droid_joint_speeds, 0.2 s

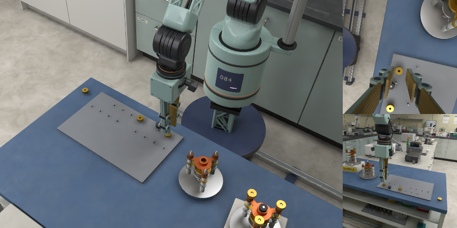R joints 9 28 113 1 39 -90, 699 -105 937, 0 1 -100, 98 -17 0, 33. Torso joints 27. Base. Camera 1555 172 1939, -65 -21 -73, -34 94 4

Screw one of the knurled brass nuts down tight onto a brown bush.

[0.01, 0.01, 0.00, 0.01, 0.01, -0.07, 0.81, 0.000, 0.000, 0.000, 0.00]
